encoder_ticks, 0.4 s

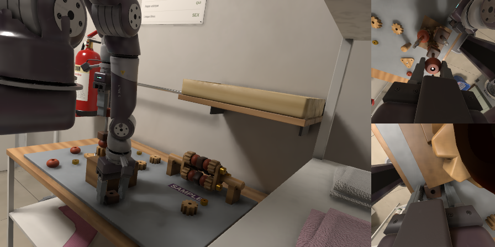R joints -20 24 91 58 65 7 -124, 315 -68 30, 3 14 -99, 98 -18 0, 55. L joints -23 6 47 97 0 30 -52, 366 59 256, 0 0 -100, -96 -26 0, 40. Torso joints 865. Base. Camera -109 -621 405, 78 59 -19, 62 -77 14
1819,2319,3081,2707,2784,2133,641,55,1786,2115,2579,3151,2049,2394,1458,40,865,0,0,2048

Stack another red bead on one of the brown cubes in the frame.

1819,2320,3084,2702,2784,2133,641,55,1786,2121,2584,3148,2049,2385,1458,37,865,0,0,2048
